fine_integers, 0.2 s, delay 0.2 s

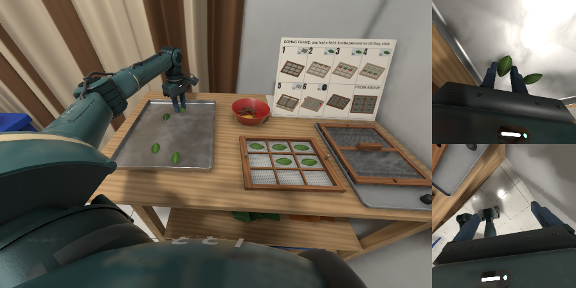R 418 -360 129, 0 0 -100, 0 -100 0, 110. L 551 513 20, 0 0 -100, -100 3 0, 29. Base. Head 32 44. Camera 99 43 406, 61 38 -70, 53 -85 0
41821,-35977,12919,31415,-22,0,11000,55103,51252,1952,21868,-22545,-12,2921,0,0,0,5576,7687

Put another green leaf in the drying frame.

41828,-35972,12926,31413,-21,3,11000,55051,50883,3964,21973,-22444,-11,2424,-9,-13,1,5549,7685
